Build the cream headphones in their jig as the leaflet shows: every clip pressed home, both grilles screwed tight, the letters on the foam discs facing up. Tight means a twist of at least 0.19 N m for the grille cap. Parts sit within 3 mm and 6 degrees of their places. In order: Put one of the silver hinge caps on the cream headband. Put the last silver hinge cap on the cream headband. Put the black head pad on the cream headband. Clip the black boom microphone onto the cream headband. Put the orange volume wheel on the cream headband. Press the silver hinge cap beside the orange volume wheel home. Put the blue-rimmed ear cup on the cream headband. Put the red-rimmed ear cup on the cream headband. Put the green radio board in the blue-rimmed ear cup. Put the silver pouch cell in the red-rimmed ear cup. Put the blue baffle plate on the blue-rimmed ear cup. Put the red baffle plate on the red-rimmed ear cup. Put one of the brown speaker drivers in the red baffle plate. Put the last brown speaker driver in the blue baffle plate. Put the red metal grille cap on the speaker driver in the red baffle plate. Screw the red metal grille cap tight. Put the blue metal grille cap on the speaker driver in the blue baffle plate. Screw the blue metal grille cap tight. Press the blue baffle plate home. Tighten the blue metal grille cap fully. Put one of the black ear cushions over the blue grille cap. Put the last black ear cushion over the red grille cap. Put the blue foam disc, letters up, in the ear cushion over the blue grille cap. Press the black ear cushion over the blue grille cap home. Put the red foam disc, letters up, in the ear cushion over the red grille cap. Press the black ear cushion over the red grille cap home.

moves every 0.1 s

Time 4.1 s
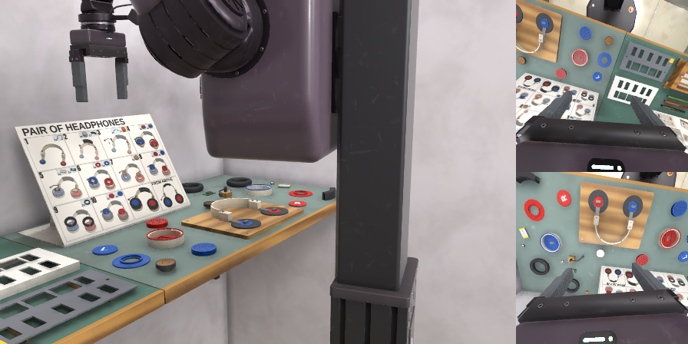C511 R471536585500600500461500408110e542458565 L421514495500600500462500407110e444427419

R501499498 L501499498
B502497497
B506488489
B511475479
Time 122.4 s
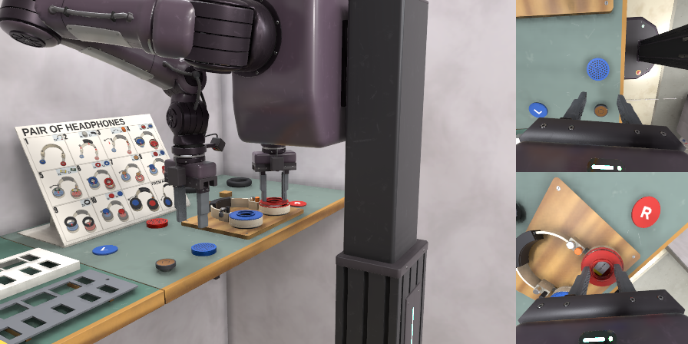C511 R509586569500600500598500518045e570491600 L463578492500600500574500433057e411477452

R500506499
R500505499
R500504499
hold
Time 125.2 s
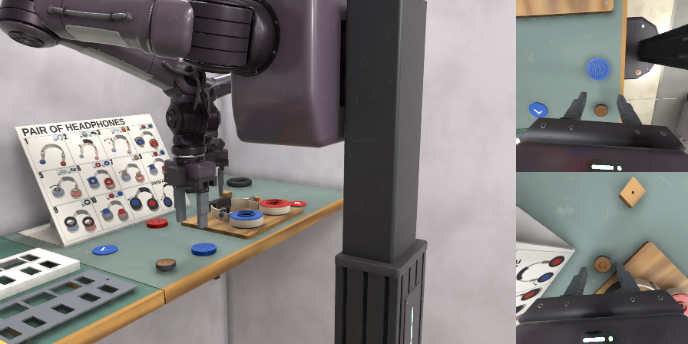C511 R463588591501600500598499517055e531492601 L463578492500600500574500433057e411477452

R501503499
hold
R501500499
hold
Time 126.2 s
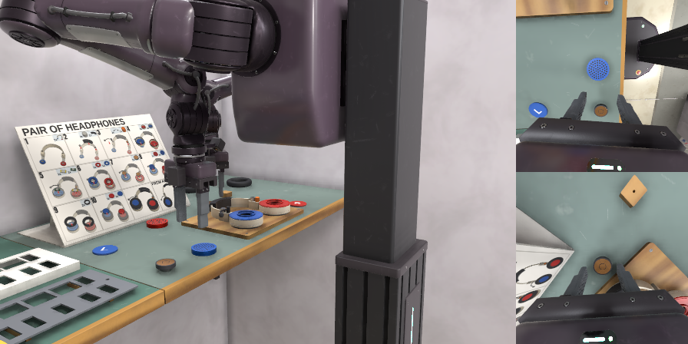C511 R463589591500600500599500517055e531493601 L463578492500600500574500433057e411477452

R502510498
R502511498
R501508499
R500504499
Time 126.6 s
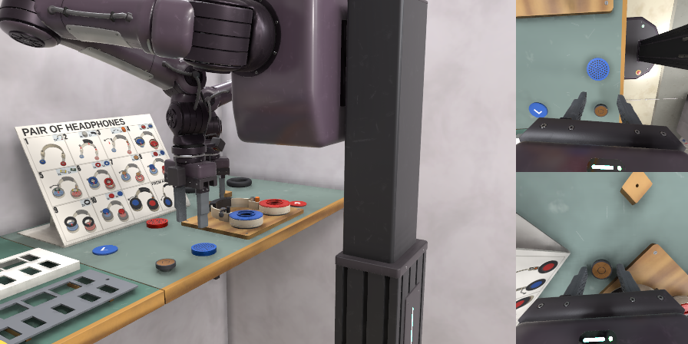C511 R464594591501600500599499517055e530495601 L463578492500600500574500433057e411477452

hold
hold
R501499499500500500460
R501499499500500500460
R500499499500500500460
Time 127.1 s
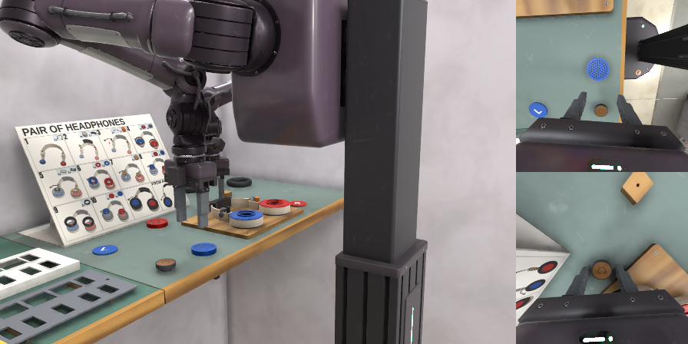C511 R464594591501600500599499517043e530495601 L463578492500600500574500433057e411477452

R500499499500500500460
R500499498500500500461
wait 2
R501499499
hold
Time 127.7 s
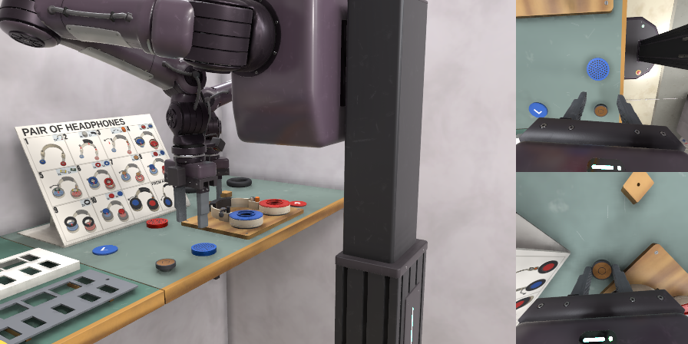C511 R464594591501600500599499517038e530495601 L463578492500600500574500433057e411477452

hold
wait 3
R501490499
R503481498
R511472494
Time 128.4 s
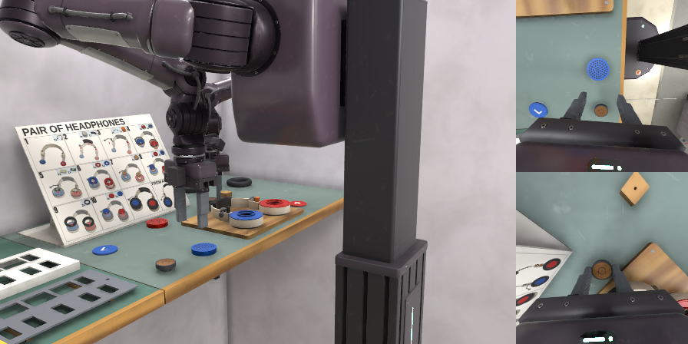C511 R464590591500600500599500517038e531493601 L463578492500600500574500433057e411477452

R522469488e518480505
R532474483e525478504
R541483480500500500500e533487503
R544491478
